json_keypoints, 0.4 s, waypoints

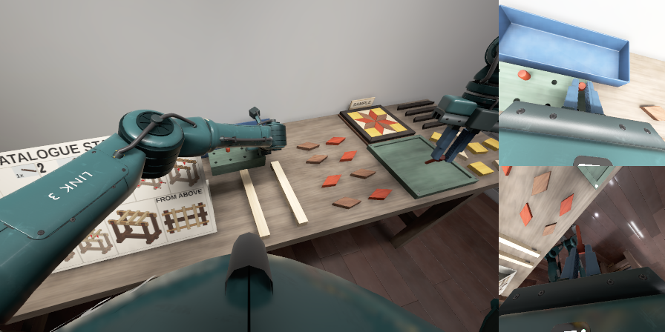R 437 -438 1022, -24 9 -97, -34 -94 0, 13. L 655 -24 864, 68 19 -71, 26 -96 0, 14. Base. Head 0 48. Camera 108 0 1349, 67 0 -74, 0 -100 0
{"right": {"points": [465.7, -449.1, 1137.9, 442.4, -422.5, 1022.0, 430.9, -453.9, 1022.0]}, "left": {"points": [573.5, -46.5, 948.7, 659.7, -40.3, 863.8, 650.9, -7.9, 863.9]}, "base": [0.0, 0.0, 0.000], "head": [-0.001, 0.837]}

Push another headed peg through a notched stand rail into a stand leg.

{"right": {"points": [465.6, -449.1, 1137.9, 440.1, -428.8, 1022.0, 433.2, -447.7, 1022.0]}, "left": {"points": [573.6, -46.9, 972.6, 658.1, -34.2, 887.7, 652.7, -14.6, 887.7]}, "base": [0.0, 0.2, 0.000], "head": [-0.003, 0.835]}
